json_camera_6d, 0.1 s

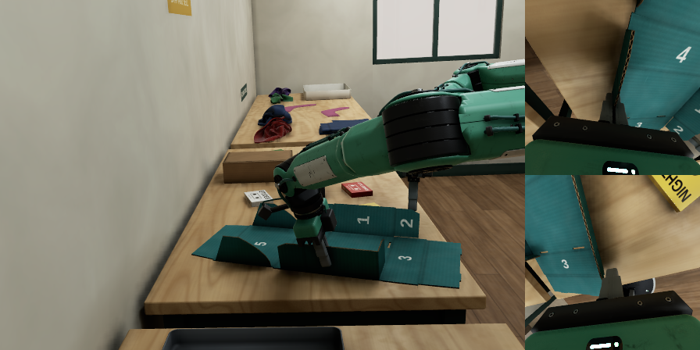R 382 79 1328, -5 100 -1, 35 3 94, 0. L 135 180 1114, 32 87 38, 32 -47 82, 2. Base. Camera 1316, -5 -96 -26
{"right": {"position": [0.382, 0.079, 1.328], "rotation": [-0.935, -0.042, 0.353, 0.352, 0.031, 0.935], "gripper": 0.000}, "left": {"position": [0.135, 0.180, 1.114], "rotation": [-0.891, 0.147, 0.429, 0.317, -0.474, 0.821], "gripper": 0.002}, "base": [0.000, 0.000, 0.000]}

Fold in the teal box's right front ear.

{"right": {"position": [0.375, 0.114, 1.315], "rotation": [-0.935, -0.051, 0.351, 0.351, 0.009, 0.936], "gripper": 0.000}, "left": {"position": [0.137, 0.191, 1.117], "rotation": [-0.894, 0.153, 0.421, 0.310, -0.468, 0.827], "gripper": 0.000}, "base": [0.000, 0.000, 0.000]}
